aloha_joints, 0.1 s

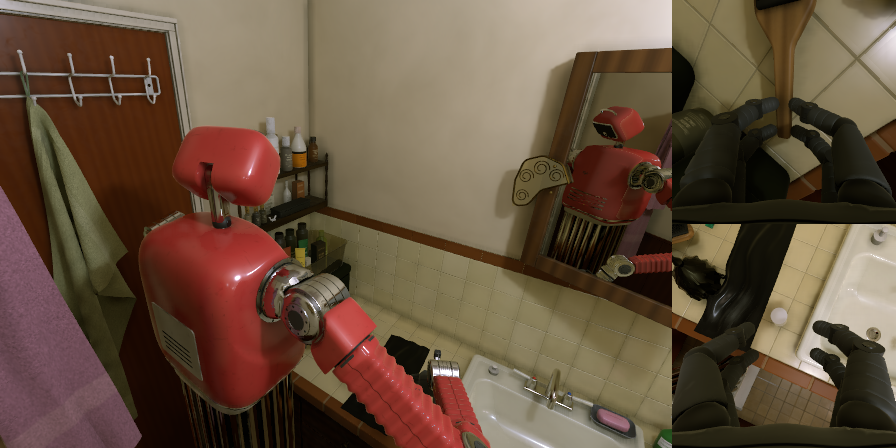R joints -6 60 -24 107 -132 41 -86, 427 -363 228, 49 23 -84, 42 -91 0, 64, tips 18 -40 147, 18 40 146, -18 40 147, -18 -40 147. L joints 14 8 -25 67 4 -64 62, 493 191 65, 27 5 -96, -74 -62 -24, 9, tips 18 12 146, 18 -13 146, -18 -16 147, -18 16 146. Torso joints 760. Camera -362 -559 1106, 74 54 -39, 59 -80 2
[0.246, 0.141, -0.443, 1.172, 0.078, -1.109, 1.085, 0.07, 0.018, 0.012, 0.146, 0.018, -0.013, 0.146, -0.018, -0.016, 0.147, -0.018, 0.016, 0.146, -0.107, 1.040, -0.420, 1.871, -2.307, 0.720, -1.495, 0.51, 0.018, -0.040, 0.147, 0.018, 0.040, 0.146, -0.018, 0.040, 0.147, -0.018, -0.040, 0.147, 0.760]

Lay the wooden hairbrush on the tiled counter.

[0.264, 0.126, -0.442, 1.062, 0.074, -1.017, 1.078, 0.00, 0.018, -0.001, 0.140, 0.018, 0.004, 0.138, -0.018, 0.004, 0.138, -0.018, 0.001, 0.140, -0.107, 1.040, -0.420, 1.872, -2.307, 0.719, -1.495, 0.51, 0.018, -0.040, 0.147, 0.018, 0.041, 0.146, -0.018, 0.040, 0.147, -0.018, -0.041, 0.147, 0.760]
